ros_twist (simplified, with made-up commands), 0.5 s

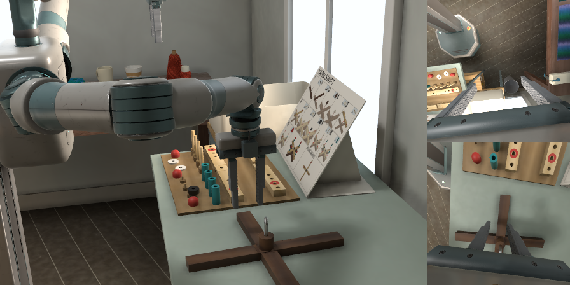R 536 -353 97, 0 -1 -100, 100 1 0, 47. L 424 541 345, 0 0 -100, 0 100 0, 128. Base. Camera 267 -1494 673, 16 93 -34, 98 -18 -4

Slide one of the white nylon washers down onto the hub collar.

right_twist: {linear: {x: -0.052, y: 0.230, z: 0.033}, angular: {x: 0.00, y: 0.00, z: 0.00}}
right_gripper: {position: 0.047}
left_twist: {linear: {x: 0.000, y: 0.001, z: 0.000}, angular: {x: 0.00, y: 0.00, z: 0.00}}
left_gripper: {position: 0.128}
cmd_vel: {linear: {x: 0.000, y: 0.000}, angular: {z: 0.000}}
